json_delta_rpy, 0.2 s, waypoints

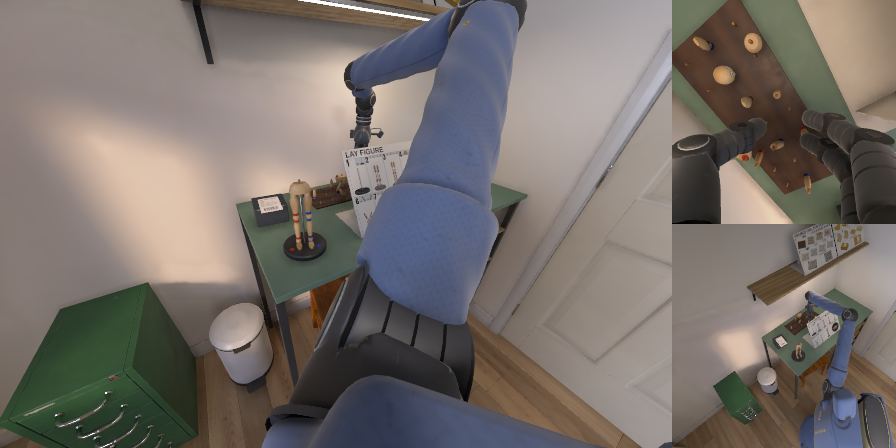R 285 -1050 142, 4 -4 -100, -20 98 -5, 40, tips 0 -32 176, 15 30 178, -15 31 178. Base. Head -72 32. Camera 79 -94 459, 26 -80 -54, -95 -31 0

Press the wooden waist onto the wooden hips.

{"arm": {"position": {"x": -42.6, "y": -42.9, "z": -15.9}, "rotation": {"roll": 0.7, "pitch": 1.3, "yaw": -1.5}, "thumb": {"thumb_x": 0.0, "thumb_y": 0.1, "thumb_z": -0.1}, "index": {"index_x": 0.0, "index_y": 0.1, "index_z": -0.1}, "middle": {"middle_x": 0.0, "middle_y": 0.6, "middle_z": -0.1}}, "base": {"forward": 0.0, "left": 0.1, "turn_left": 0.0}}
